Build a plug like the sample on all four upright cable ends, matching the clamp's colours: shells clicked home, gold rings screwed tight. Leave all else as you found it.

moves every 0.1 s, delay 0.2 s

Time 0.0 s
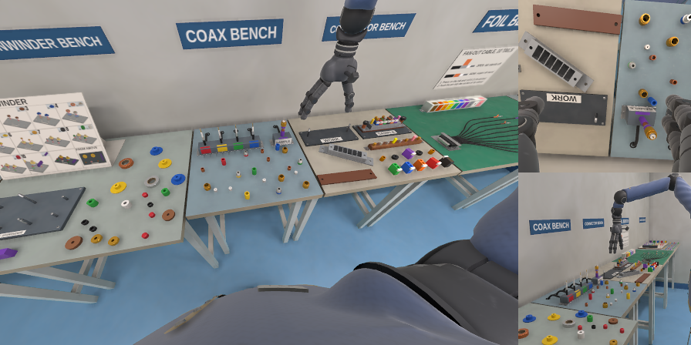C550 R562586397500600500402500483152t500408677i515590678m485590678e638472323

R499498499
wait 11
R500498498
R502498498
R503498499501501500500
R503497499
R503496498500501500500
R504496498500502501500
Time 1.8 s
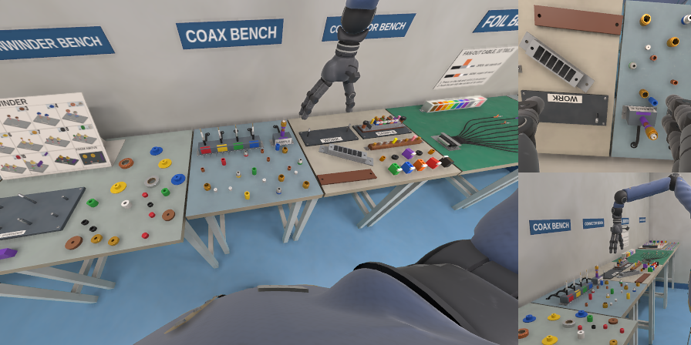C550 R562586397500600501401500483152t500408677i515590678m485590678e639473322

R505496498e506501495
R506496498501502501500e506501494
R506495498e506500494
R508495498501502500500e507502494
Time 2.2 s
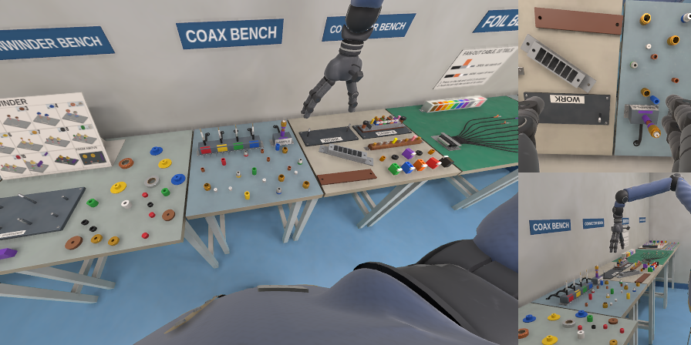C550 R565586397499600501401499485152t500408677i515590678m485590678e641473320

R508495498501502500500e507502493
R509495498501503501500e508503492
R509494497500503501500e509503492
R510494497500503501500e510503491
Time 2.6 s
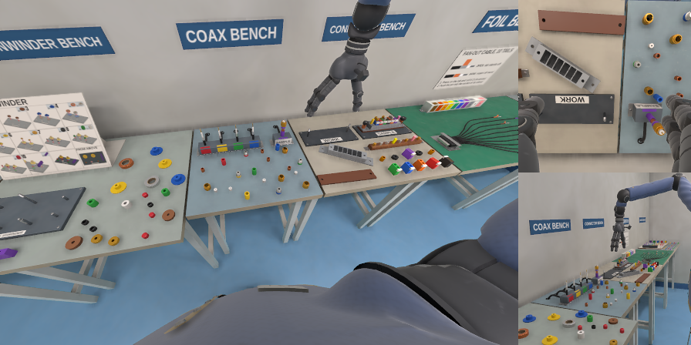C550 R568584397498600502401498488152t500408677i515590678m485590678e643473317

R511495497501503501500e510503490
R511494497501503502500e511503489
R511494496501503502500e512504489
R512494496501504501500e512505489
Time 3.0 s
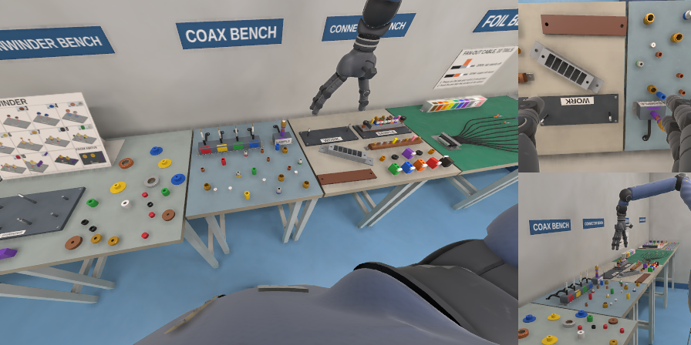C550 R572582396496600503400496492152t500408677i515590678m485590678e647473313

R512495496501504501500e512505488
R513495496501504502500e512505487
R513495496501504502500e513506487
R513495495501504502500e513507487
